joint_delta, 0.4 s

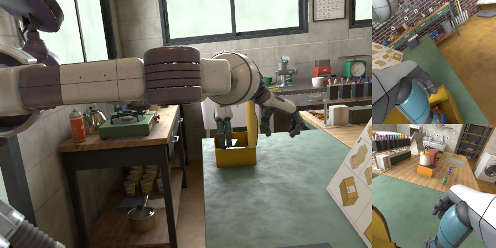R joints 121 34 -100 88 57 -54 89, 918 -61 956, 9 33 -94, 97 -26 0, 60, tips 21 18 153, 30 98 154, 6 98 155. L joints 95 35 -64 87 101 -79 -56, 743 61 912, 0 -1 -100, 20 98 -1, 40, tips 22 -28 153, 30 -88 155, 6 -89 154. Torso joints 416. Base. Camera 388 -1119 1280, 17 96 -23, 98 -20 -9

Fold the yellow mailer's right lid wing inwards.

Rt500500500i500500500m500500500 L497500500499498502498501t500500500m500500500
